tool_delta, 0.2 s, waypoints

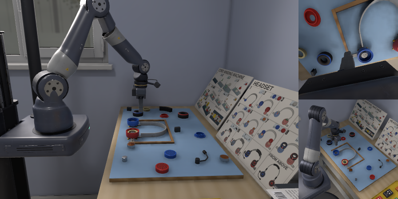R -41 330 1057, -1 100 -1, 6 0 -100, 0. Base. Camera 409, 0 25 97, 100 -1 0

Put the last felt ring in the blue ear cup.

R510448504501500500503 B500500500
